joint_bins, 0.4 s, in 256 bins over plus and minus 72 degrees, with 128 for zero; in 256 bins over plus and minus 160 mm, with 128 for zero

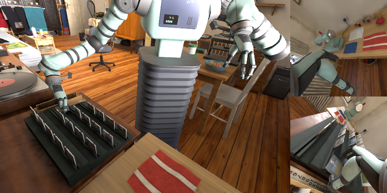R joints -23 33 30 90 98 -74 -55, 239 -530 797, 10 -9 -99, 85 52 4, 36, tips 13 6 94, 13 73 95, 5 37 62. L joints 49 40 -42 136 93 -146 131, 388 114 1060, 0 0 -100, -100 0 0, 81, tips 13 10 103, 18 -89 104, 3 -90 105. Torso joints 329. Base. Camera 807 -256 1217, -84 15 -52, 13 99 7

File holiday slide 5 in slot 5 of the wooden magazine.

128 128 128 127 128 128 127 91 128 132 125 129 124 124 128 128 128 128 128 128 128 128 128 128 255 128 128 128 128 128 128 128 128 128 128 128 128 128
